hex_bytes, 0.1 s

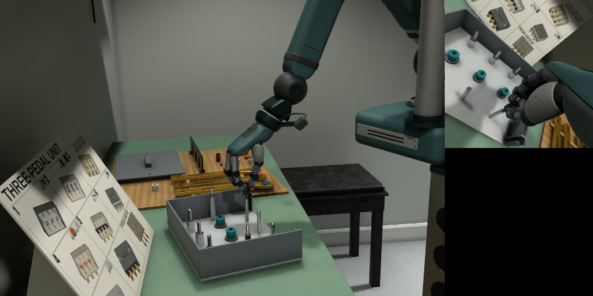R 38 380 1069, 0 100 0, -97 0 -24, 7, tips 15 36 125, 24 59 126, 7 57 125. Base. Camera 1261, -1 27 96, 100 4 0

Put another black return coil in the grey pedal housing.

800800800800800800FFF800800800800800800800800800800800800
